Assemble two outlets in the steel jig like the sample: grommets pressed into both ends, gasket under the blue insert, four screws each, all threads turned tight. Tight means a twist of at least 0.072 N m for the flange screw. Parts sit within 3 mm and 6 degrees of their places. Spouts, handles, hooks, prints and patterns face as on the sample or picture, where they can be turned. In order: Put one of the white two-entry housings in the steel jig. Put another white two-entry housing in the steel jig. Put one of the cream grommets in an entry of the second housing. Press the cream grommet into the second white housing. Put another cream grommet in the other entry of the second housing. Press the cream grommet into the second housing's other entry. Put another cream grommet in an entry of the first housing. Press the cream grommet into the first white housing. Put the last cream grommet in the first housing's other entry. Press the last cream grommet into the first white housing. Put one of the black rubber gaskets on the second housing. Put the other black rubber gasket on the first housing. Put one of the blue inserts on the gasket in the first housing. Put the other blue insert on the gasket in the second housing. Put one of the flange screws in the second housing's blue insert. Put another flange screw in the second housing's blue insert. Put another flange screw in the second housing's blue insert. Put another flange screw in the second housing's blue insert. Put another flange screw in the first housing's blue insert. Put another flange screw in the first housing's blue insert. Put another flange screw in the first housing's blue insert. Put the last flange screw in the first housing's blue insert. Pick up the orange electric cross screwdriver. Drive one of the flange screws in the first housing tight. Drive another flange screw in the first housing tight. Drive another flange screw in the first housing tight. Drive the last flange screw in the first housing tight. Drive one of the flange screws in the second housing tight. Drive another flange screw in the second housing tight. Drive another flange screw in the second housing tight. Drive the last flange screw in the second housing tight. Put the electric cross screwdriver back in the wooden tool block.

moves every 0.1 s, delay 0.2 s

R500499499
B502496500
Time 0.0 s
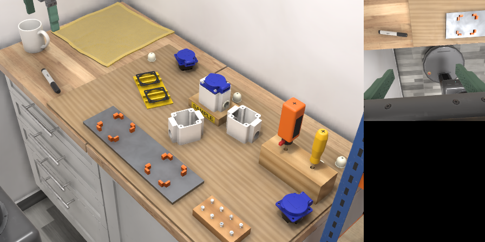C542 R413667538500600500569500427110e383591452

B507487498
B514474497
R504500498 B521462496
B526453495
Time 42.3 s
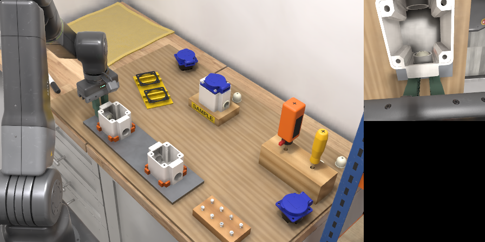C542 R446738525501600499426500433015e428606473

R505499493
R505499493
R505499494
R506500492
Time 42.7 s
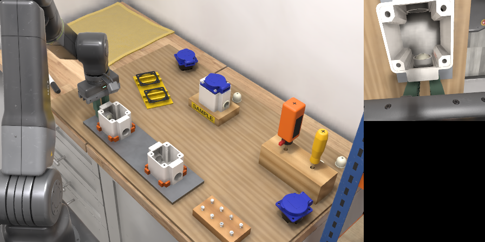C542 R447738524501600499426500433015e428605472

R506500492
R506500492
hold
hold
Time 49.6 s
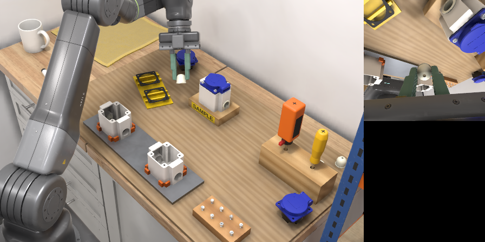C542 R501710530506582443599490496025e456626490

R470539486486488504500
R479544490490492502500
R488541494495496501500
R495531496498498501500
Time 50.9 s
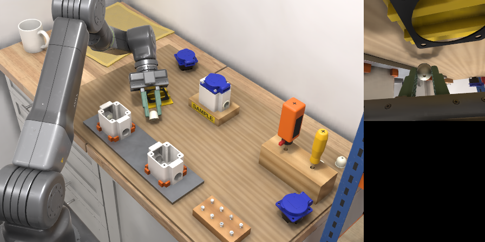C542 R484737523516564425598500521025e445639504

R499505504
R499506505
R499505503
R500503500501500500510
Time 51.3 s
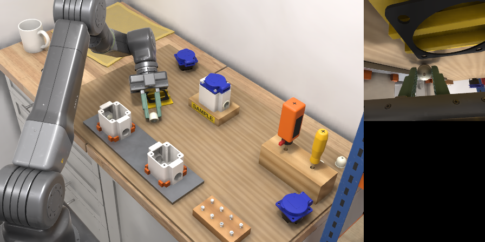C542 R484739524516563424598500521025e445641505

R501502498502500500509
hold
hold
hold
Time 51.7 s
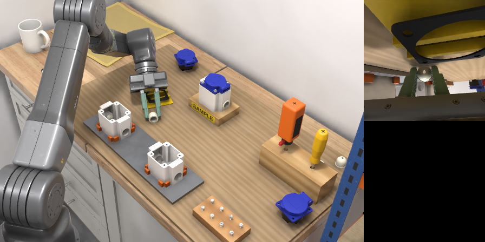C542 R483740525516564425598500521025e445642506

hold
hold
R500498498505500501500
R500498496511500502500
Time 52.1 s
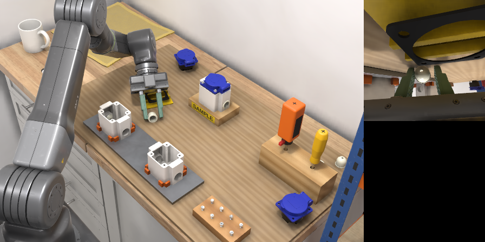C542 R484741525516565425598500521034e445642506

R501498494518500504500
R501498494522500505500
R501498495525500505500
R500499495525500505500
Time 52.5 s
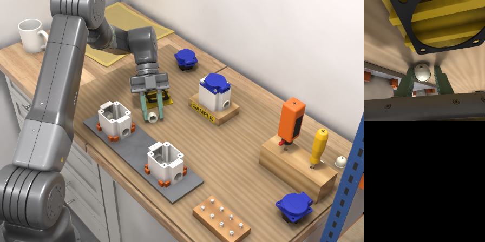C542 R484741524513578439598500521034e446634501

R501499495525500505500
R501499496524500505500
R501499496519500504500
R500500497514500503500
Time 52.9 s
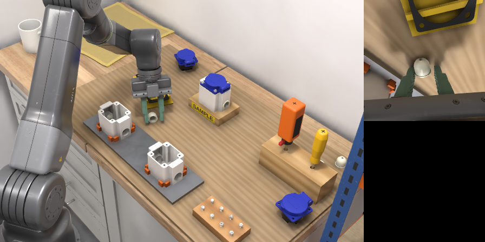C542 R484741522506595471598500521034e447619487

hold
R500499499503500500500
hold
R500499499500500500500
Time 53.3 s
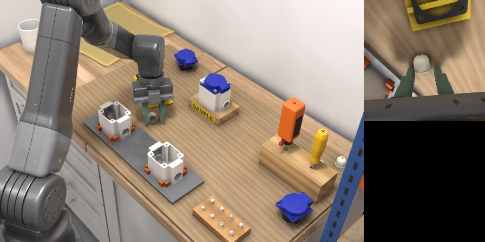C542 R484741521503599487598500521034e448613479

hold
hold
hold
R498499499500498500500
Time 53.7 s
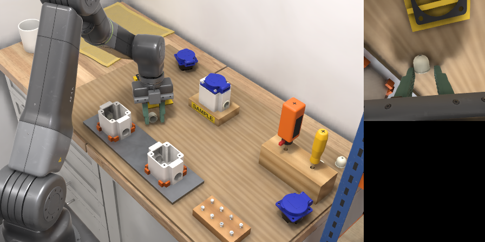C542 R485741521503599488598500521034e448613479

R497500500500496500466
R497500500
hold
hold
hold
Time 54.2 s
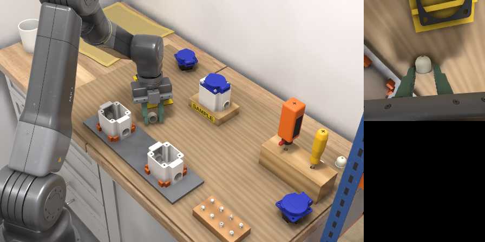C542 R484741522503599487597500524033e448613479

hold
R499486497500499501500
R498471495501498501500
R495458488502494501500
R491454479502489501500
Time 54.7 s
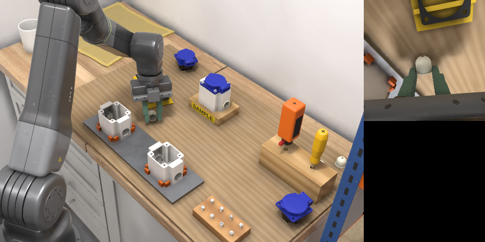C542 R483737521503599488597500525027e447612478

R487457468504483502500
R483466461505479503500
R480483456505477503500
R481502457505477503500
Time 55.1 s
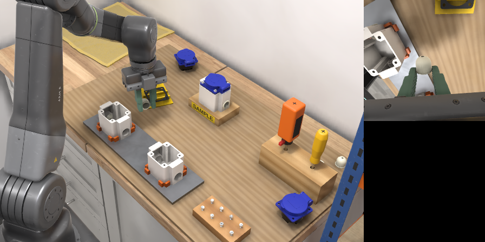C542 R479719512503600493590500543027e442600461

R487526470503484502500
R494543485501492501500
R498545496
R499534499
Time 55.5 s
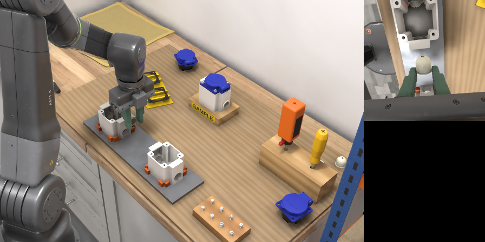C542 R472724497500600500575500566027e437594447

R499517499501500500500
hold
R500499499
hold
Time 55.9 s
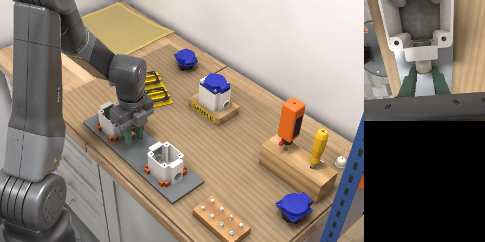C542 R472736496500600500574500567027e441599458

R500500500
R498501502
R495501505499500499500
R493501507
R493500507
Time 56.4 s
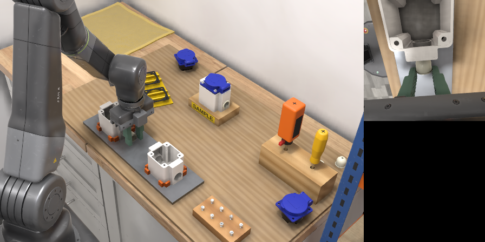C542 R472736497500600500574500567027e441599458

R495500506
R495500505
R494500505500501500500
R495500505
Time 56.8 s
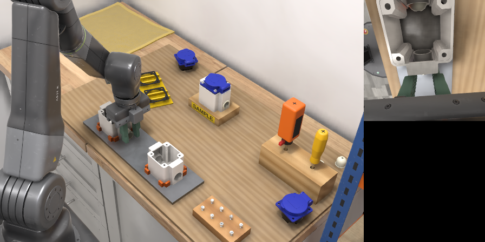C542 R469737500501600499574500567027e440600460

R497500502
hold
hold
R500500499500500500510
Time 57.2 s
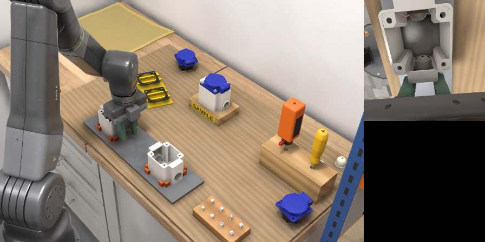C542 R467737502501600499575500567027e439600461

hold
hold
hold
hold
hold
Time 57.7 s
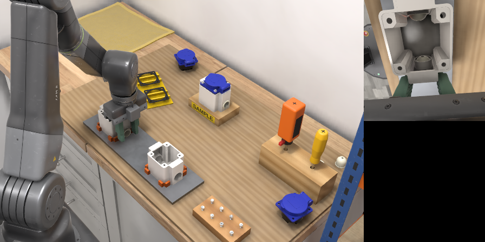C542 R467737502501600499575500567037e439600461

hold
R503501496501499501500
R505503493502499501477
R505503494
hold
R500499499
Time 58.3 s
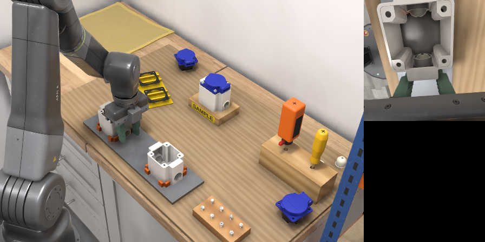C542 R468737501500600500574500567037e440600461

hold
hold
hold
R498500501
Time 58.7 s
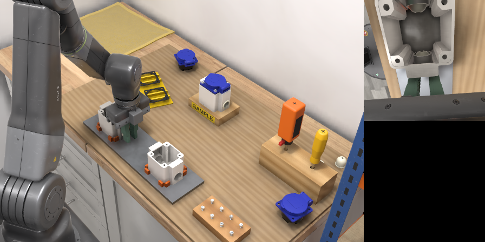C542 R469738500500600501574500567014e440600461

R496500504500500501500
R494500505
R494500505
R494499505
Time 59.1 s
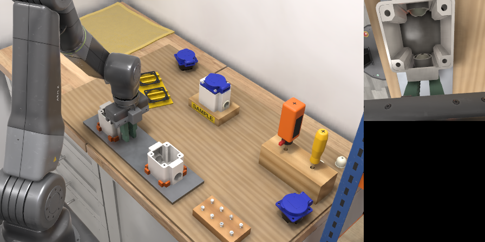C542 R468738501499600501574500567014e440600461

R493499507
hold
R494500506
hold
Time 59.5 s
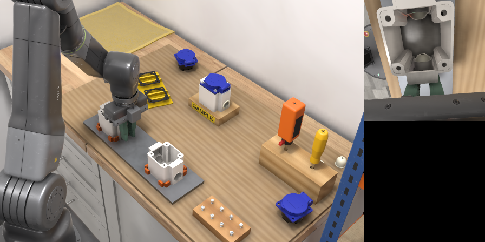C542 R467738502500600499574501567014e439601462

hold
R499498500
R506497496502501501530
R514495495503505500500
R522495497503510499500
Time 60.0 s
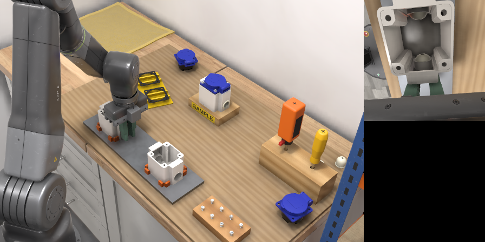C542 R467737502500600500574500567014e439600462

R533494502504518498500
R542494507505524498500
R548493509506528498500
R550493509506529497500
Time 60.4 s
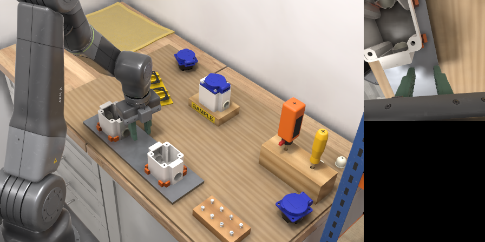C542 R479735502502600505586496551043e443600460

R550492509506529496500
R549492508506529496500
R549492508506529497500
R550492508507529497500
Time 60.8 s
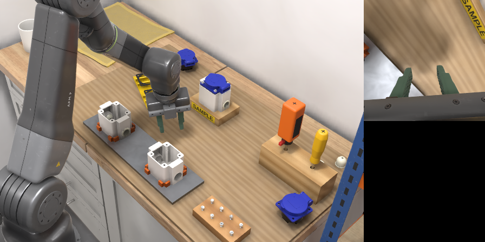C542 R497733506508599510598490516044e451602460

R550493508507529496500
R550492508506529496500
R550492508506529497500
R550492507506529497500
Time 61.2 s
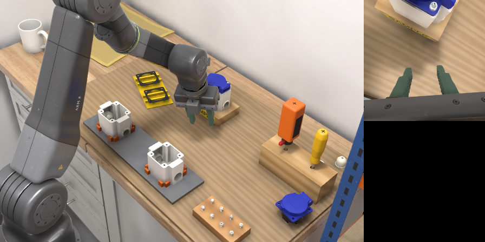C542 R522729510519597514593486467044e460605461

R549492506506529496500
R549491507506530496500
R549492507506530497500
R549492506506529497500
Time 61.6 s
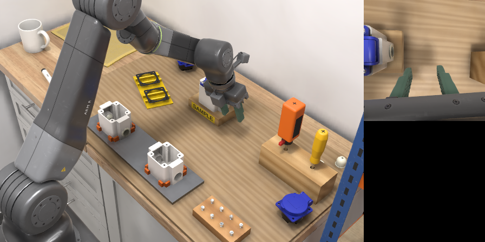C542 R543726513529595512570487430044e468610464

R549492505506529496500
R549492503506529496500
R550492498506529496500
R551492491505529496500
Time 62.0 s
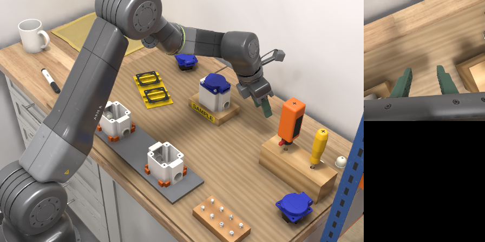C542 R562723515536593506538491408044e477618468

R550492482504528496500
R548493474503526495500
R544494466501524495500
R540494461500522496500
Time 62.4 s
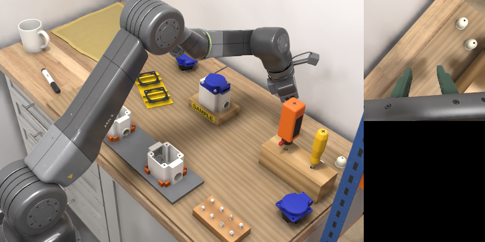C542 R586720511542591494491498400044e488628471

R537494458500519496500
R535497457499518496500
R531509460499516497500
R526521466499513498500
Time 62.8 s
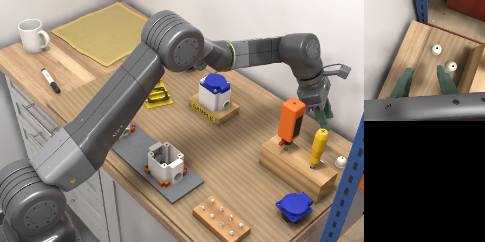C542 R604718494543588481461500408044e498636468

R516526479499508498500
R506525491
R499515499500501499500
R498505500
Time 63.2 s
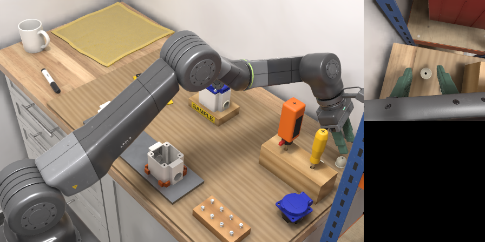C542 R613727482542587473446500416044e508646465

hold
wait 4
R498498501
hold
hold
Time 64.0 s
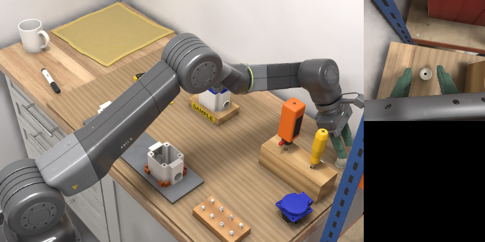C542 R613730482542587473446500416044e508648465

hold
R498510499
R497520500
R497525500
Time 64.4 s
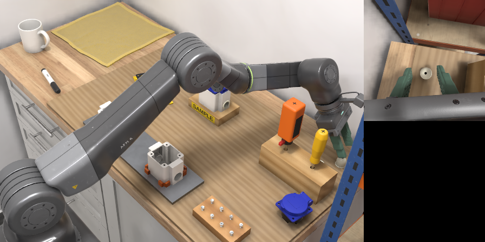C542 R613730482542587473446500416044e508648465

R498521500
R499513499
R499504500
hold
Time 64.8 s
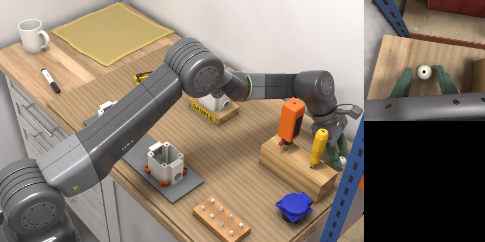C542 R612740482542587473446500416044e510652466

R499499500
R499499499500500500478
hold
hold
hold
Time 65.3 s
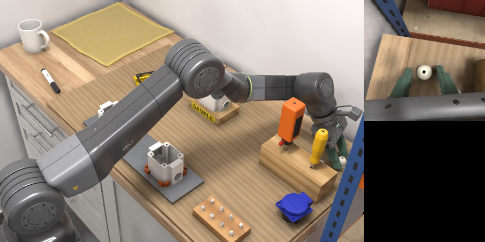C542 R613740482542587473446500416044e510652466

R499499500
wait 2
R498486501
R495473503501500501500
R484465512503501504500
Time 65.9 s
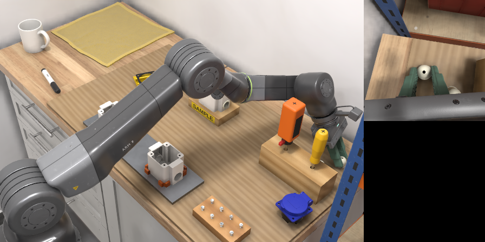C542 R613740482542587473446500416024e510652466

R473466520505501507500
R464468528506502509500
R459471530507503511500
R458473533508503512500
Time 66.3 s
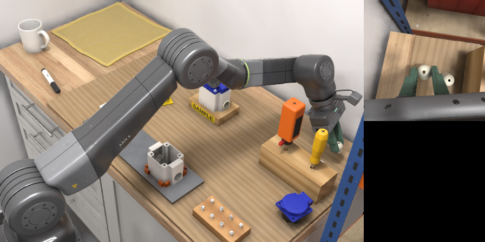C542 R607728487537590476445501417024e505644466

R458474532508502512500
R455475530509502513500
R452476526510503514500
R447482519513504516500
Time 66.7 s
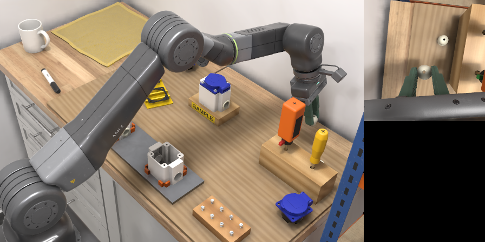C542 R590716501521597485442501419024e497636469

R443488510515505518500
R442496497517505520500
R444503486517504520500
R448509477517504520500
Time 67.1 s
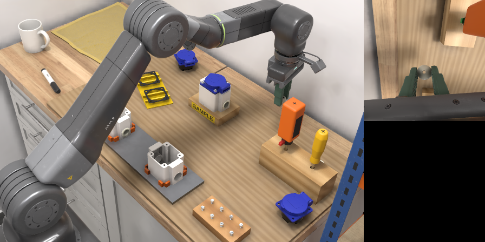C542 R568709509499600503437501422024e489625465

R451512472517505519500
R454514470517505518500
R455515469516504518500
R456518469515504518500
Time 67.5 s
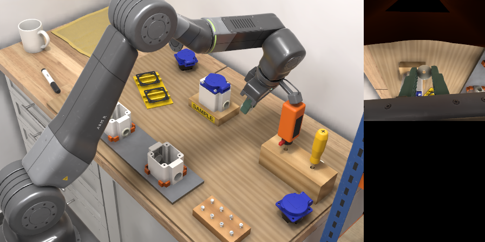C542 R546712502473592528432502426024e485614453

R458522471515504517500
R466531476513503514500
R475539482509502510500
R485538489505502506500
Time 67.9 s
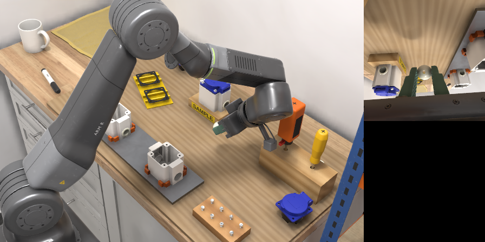C542 R527719489454574549428501431024e487612443

R492530495
R497517498
hold
hold
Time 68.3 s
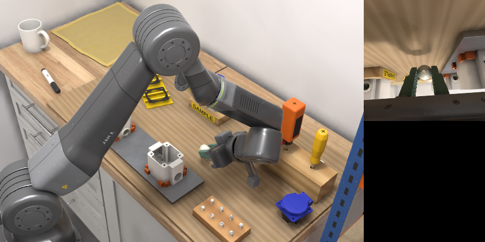C542 R520734484449564557426500433024e497620442

hold
R499504499
R500509498
R502510497
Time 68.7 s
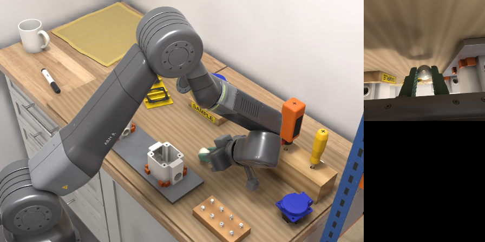C542 R520736484449564557426500433024e498620442

R502507497
R501504498
R500502499500500500510
hold
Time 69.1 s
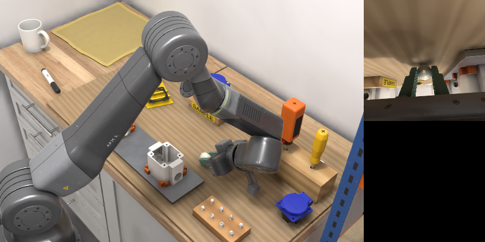C542 R521739483449564557426500433024e500623442

R499501500
hold
R498499500499500499500
R498499501496500496500
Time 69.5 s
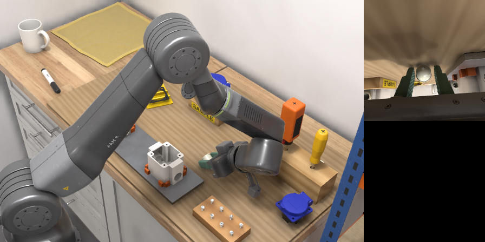C542 R522740483449564557426500433034e501624442

R497499502492500492500
R496499503487500488500
R495498503483500485500
R495499503481500483500
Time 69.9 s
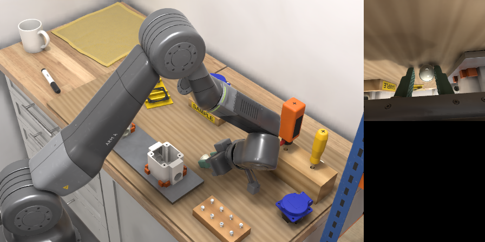C542 R521741483452570553426500433035e497621444

R496500503481500483500
R497500503481500483500
R497500503482500484500
R497500503486500486500
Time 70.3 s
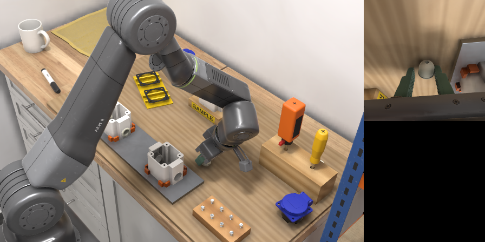C542 R520740485471590532426500433035e483612450

R498500502490500490500
R499499500494500495500
R500499499498500498500
hold
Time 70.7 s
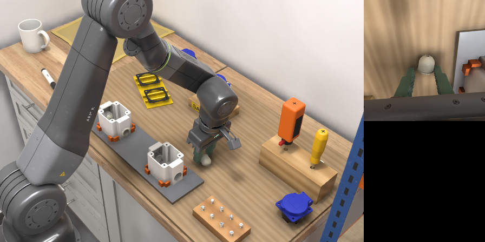C542 R519741486490599511426500433035e473609456

hold
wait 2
R499500499
R499501498
hold
